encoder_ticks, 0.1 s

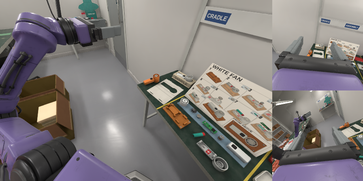R joints 145 108 93 141 131 59 -5, 291 -190 1429, 47 88 -7, 81 -47 -36, 94. L joints 143 97 84 129 -74 -55 -147, 463 309 1441, 92 -39 -7, -39 -92 -4, 94. Torso joints 826. Base. Camera 123 36 1544, 63 30 -72, 44 -90 0
3703,3275,3109,3650,3534,2715,1995,94,3678,3155,3003,3511,1210,1427,375,94,826,0,0,2048

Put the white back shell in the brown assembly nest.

3703,3276,3109,3651,3535,2716,1995,94,3679,3155,3004,3512,1210,1426,376,94,826,19,-1,1970
